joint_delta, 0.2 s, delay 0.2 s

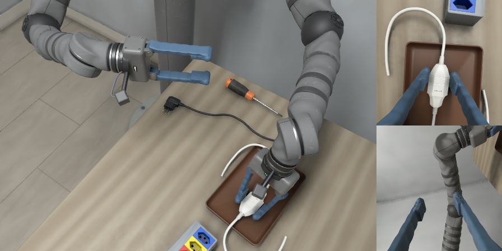R joints 45 20 -41 99 -86 53 -150, 531 115 307, 5 100 2, -6 2 -100, 60. L joints 63 30 -56 60 -140 91 -48, 717 258 26, 23 -20 -95, -67 -74 0, 41. Camera 1017 109 819, -55 -2 -84, -8 100 2

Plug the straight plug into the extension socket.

L503498496496499504498512
